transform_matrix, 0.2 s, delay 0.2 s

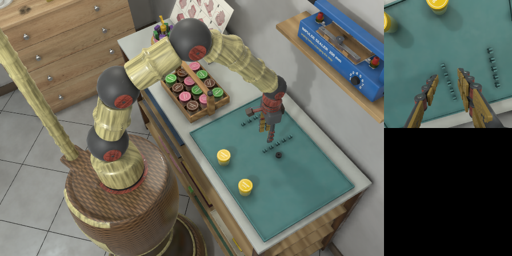R 516 -308 940, 1 1 -100, 65 76 1, 44. Base. Camera -272 -652 2199, 42 40 -82, 60 -80 -8
matrix: -0.764 0.646 0.005 0.516 0.646 0.764 0.006 -0.308 0.000 0.008 -1.000 0.940; gripper: 0.044
base: 0.000 0.000 0.000

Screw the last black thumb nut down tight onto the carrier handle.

matrix: -0.902 0.431 0.008 0.511 0.431 0.902 -0.002 -0.367 -0.008 0.002 -1.000 0.912
